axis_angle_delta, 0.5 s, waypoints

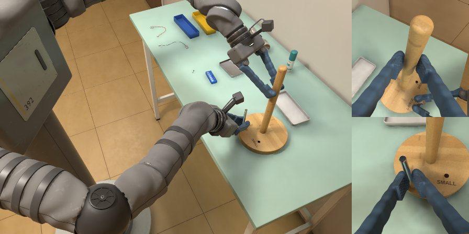R 652 140 59, 53 54 -65, 71 -70 0, 6. L 718 152 209, 65 -47 -60, -59 -81 -1, 21. Camera 579 -442 777, -16 62 -77, 98 19 -5

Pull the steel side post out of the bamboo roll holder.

right position: 0.0 0.0 -1.2; rotation: -0.81 0.56 -0.19 0.1; gripper: 0.0
left position: -0.1 0.0 -1.1; rotation: 0.14 0.97 0.18 1.2; gripper: 0.0
